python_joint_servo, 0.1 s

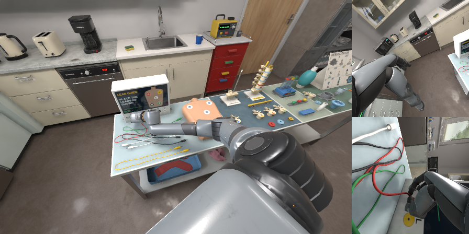R joints 33 40 -56 79 0 -23 5, 703 -170 48, 65 -31 -70, 49 87 6, 0, tips 19 35 106, 24 53 109, 6 45 65, -14 43 57. L joints 88 90 -39 108 95 -97 42, 520 294 599, 0 0 -100, -100 0 0, 96, tips 17 13 122, 29 -106 123, 6 -107 125, -18 -107 121. Torso joints 708. Base. Head -36 47. Camera 113 -47 662, 55 -40 -74, -59 -81 0
right.servo_j([0.569, 0.702, -0.981, 1.380, 0.001, -0.405, 0.087])
right.gripper.move(0.000)
right.move_thumb(0.019, 0.035, 0.106)
right.move_index(0.024, 0.053, 0.109)
right.move_middle(0.006, 0.045, 0.065)
right.move_ring(-0.014, 0.043, 0.057)
left.servo_j([1.537, 1.569, -0.689, 1.884, 1.654, -1.699, 0.734])
left.gripper.move(0.096)
left.move_thumb(0.017, 0.013, 0.122)
left.move_index(0.029, -0.106, 0.123)
left.move_middle(0.006, -0.107, 0.125)
left.move_ring(-0.018, -0.107, 0.121)
torso.move(0.708)
base.move(0.000, 0.000, 0.000)
head.move(-0.625, 0.828)

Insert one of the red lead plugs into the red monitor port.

right.servo_j([0.564, 0.704, -0.979, 1.391, -0.002, -0.413, 0.088])
right.move_thumb(0.018, 0.042, 0.104)
right.move_index(0.024, 0.047, 0.105)
right.move_middle(0.006, 0.045, 0.064)
right.move_ring(-0.013, 0.042, 0.057)
left.servo_j([1.537, 1.568, -0.689, 1.883, 1.654, -1.699, 0.734])
